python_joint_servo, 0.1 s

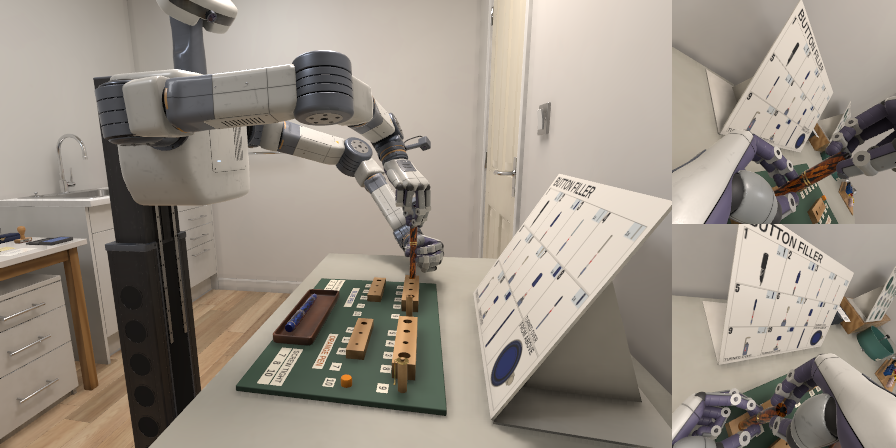R joints 94 0 -101 82 71 -106 134, 545 30 964, -2 1 -100, 59 -81 -2, 7, tips 14 35 125, 24 58 125, 6 57 125, -10 43 56, -22 42 51. L joints 73 34 -123 72 44 50 124, 549 34 888, -39 -92 1, -92 39 8, 9, tips 15 -34 124, 25 -57 126, 7 -59 125, -10 -43 56, -22 -41 51. Torso joints 695. Base. Camera 570 -825 1121, -22 96 -18, 97 22 -3
right.servo_j([1.645, -0.002, -1.763, 1.436, 1.237, -1.848, 2.336])
right.gripper.move(0.007)
right.move_thumb(0.014, 0.035, 0.125)
right.move_index(0.024, 0.058, 0.125)
right.move_middle(0.006, 0.057, 0.125)
right.move_ring(-0.010, 0.043, 0.056)
right.move_little(-0.022, 0.042, 0.051)
left.servo_j([1.280, 0.587, -2.138, 1.261, 0.764, 0.879, 2.167])
left.gripper.move(0.009)
left.move_thumb(0.015, -0.034, 0.124)
left.move_index(0.025, -0.057, 0.126)
left.move_middle(0.007, -0.059, 0.125)
left.move_ring(-0.010, -0.043, 0.056)
left.move_little(-0.022, -0.041, 0.051)
torso.move(0.695)
base.move(0.000, 0.000, 0.000)

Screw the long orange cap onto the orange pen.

right.servo_j([1.662, -0.004, -1.783, 1.432, 1.258, -1.831, 2.340])
right.gripper.move(0.000)
right.move_thumb(0.022, 0.051, 0.120)
right.move_index(0.022, 0.050, 0.123)
right.move_middle(0.006, 0.049, 0.122)
right.move_ring(-0.011, 0.042, 0.056)
right.move_little(-0.021, 0.041, 0.052)
left.servo_j([1.279, 0.588, -2.136, 1.265, 0.767, 0.874, 2.162])
left.gripper.move(0.000)
left.move_thumb(0.017, -0.056, 0.116)
left.move_index(0.021, -0.043, 0.120)
left.move_middle(0.006, -0.047, 0.119)
left.move_little(-0.021, -0.041, 0.051)
